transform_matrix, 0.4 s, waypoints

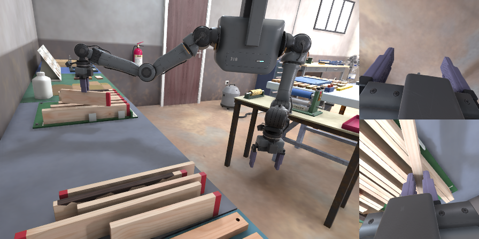R 122 -861 188, 0 0 -100, 100 5 0, 17. L 460 53 26, 0 0 -100, 0 -100 0, 94. Base. Camera 1244 -280 489, -93 -4 -35, -7 99 7
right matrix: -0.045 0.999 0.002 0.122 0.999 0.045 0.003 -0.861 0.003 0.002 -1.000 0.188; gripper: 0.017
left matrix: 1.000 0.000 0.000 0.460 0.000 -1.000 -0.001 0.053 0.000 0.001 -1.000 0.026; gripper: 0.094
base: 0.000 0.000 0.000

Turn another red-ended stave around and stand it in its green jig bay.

right matrix: -0.490 0.872 0.001 0.004 0.872 0.490 0.000 -0.874 0.000 0.001 -1.000 0.181; gripper: 0.000
left matrix: 1.000 0.000 0.000 0.460 0.000 -1.000 0.000 0.053 0.000 0.000 -1.000 0.026
